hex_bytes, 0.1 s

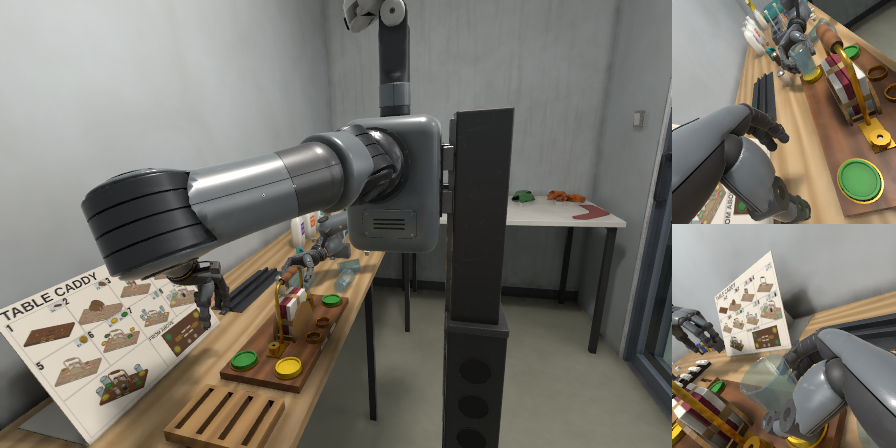R -158 454 993, -7 38 -92, -100 -1 7, 46, tips 17 14 123, 26 76 124, 6 76 125, -15 71 121. L -310 394 704, 2 100 0, -5 0 -100, 72, tips 17 -2 123, 28 -90 125, 6 -91 124, -13 -40 66. Base. Camera 545, -2 27 96, 100 6 0

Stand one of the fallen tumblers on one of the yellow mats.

7E0802812800800800AD88008008008008008008008008008008008008008008008008008003E7800800800800800800800800800800800800800800800
